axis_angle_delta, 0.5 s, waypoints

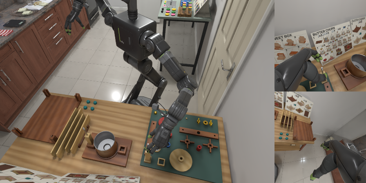R 271 -317 437, 0 0 -100, 100 0 0, 96, tips 15 -12 123, 21 106 124, 4 106 125, -13 107 122, -28 104 102. L 429 600 245, 28 -42 -86, -83 -56 0, 50, tips 15 -14 124, 24 -79 126, 7 -79 125, -10 -40 66, -21 -39 59. Base. Camera 696 861 1042, -42 -52 -74, -74 67 -4

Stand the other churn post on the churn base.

right position: 0.0 0.0 0.0; rotation: 0.10 0.99 0.07 0.1
left position: 0.0 0.0 -11.2; gripper: 5.1; thumb: 0.0 0.0 0.0; index: 0.0 0.0 0.0; ring: 0.0 0.0 0.0; little: 0.1 0.0 0.0
base: 0.0 0.0 0.0
